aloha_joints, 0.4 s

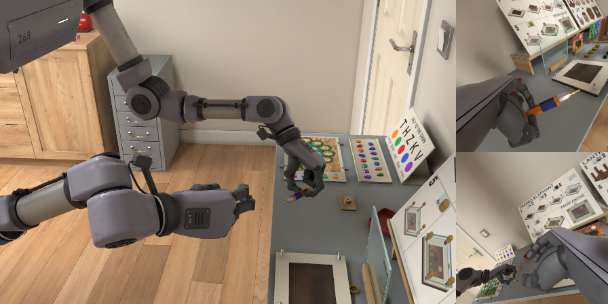R joints 0 15 117 67 -60 32, 491 -133 255, 0 94 -35, 100 0 0, 32, tips 15 23 125, 23 70 126, 5 71 125, -11 40 66, -27 38 59. L joints 18 0 77 29 -58 -14, 586 172 56, 1 -35 -94, -97 23 -9, 3, tips 15 -33 107, 22 -57 110, 5 -45 63, -12 -43 56, -28 -41 50. Torso joints 632. Base. Camera 703 -782 712, -27 83 -49, 96 29 -3
[0.311, -0.003, 1.352, 0.502, -1.018, -0.251, 0.03, 0.015, -0.033, 0.107, 0.022, -0.057, 0.110, 0.005, -0.045, 0.063, -0.012, -0.043, 0.056, -0.028, -0.041, 0.050, 0.002, 0.261, 2.042, 1.163, -1.042, 0.554, 0.34, 0.015, 0.023, 0.125, 0.023, 0.070, 0.126, 0.005, 0.071, 0.125, -0.011, 0.040, 0.066, -0.027, 0.038, 0.059, 0.632, 0.000, 0.000, 0.000]

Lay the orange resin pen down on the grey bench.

[0.306, -0.024, 1.360, 0.196, -1.056, -0.359, 0.00, 0.017, -0.040, 0.104, 0.021, -0.049, 0.106, 0.005, -0.045, 0.063, -0.012, -0.043, 0.056, -0.028, -0.041, 0.050, 0.002, 0.265, 2.038, 1.177, -1.039, 0.549, 0.33, 0.015, 0.023, 0.125, 0.022, 0.070, 0.126, 0.005, 0.071, 0.125, -0.011, 0.040, 0.066, -0.027, 0.038, 0.059, 0.632, 0.000, 0.000, 0.000]
